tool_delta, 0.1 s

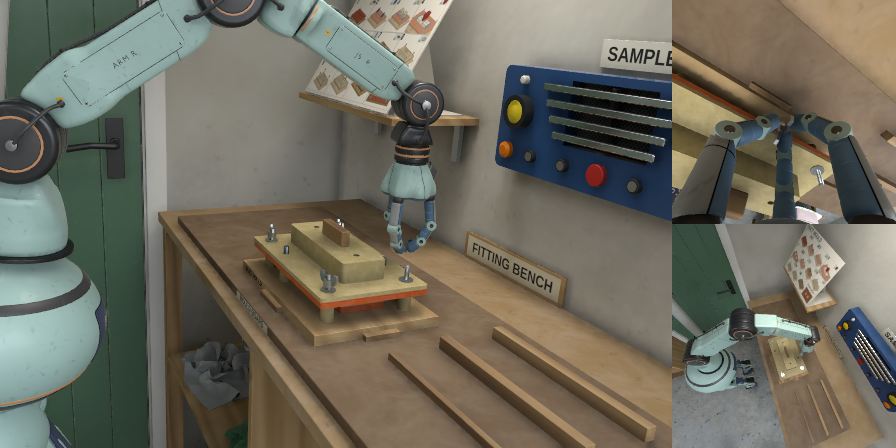R 141 365 1116, -1 100 0, 48 1 -87, 11, tips 0 -14 147, 11 7 146, -11 7 146. Base. Camera 475, 2 29 96, 100 -6 0

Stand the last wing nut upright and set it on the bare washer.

R470551479500500503489t500510496i493491496m507493496 B500500500
